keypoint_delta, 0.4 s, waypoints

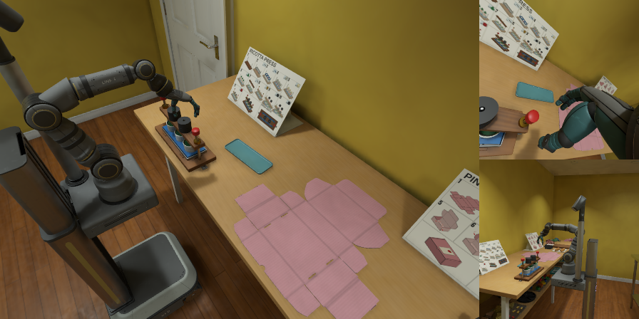R -203 624 866, 1 100 0, 100 -1 6, 60, tips 13 3 104, 20 75 106, 6 76 105. Base. Camera 1780, 0 71 71, 100 0 0

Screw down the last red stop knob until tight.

done
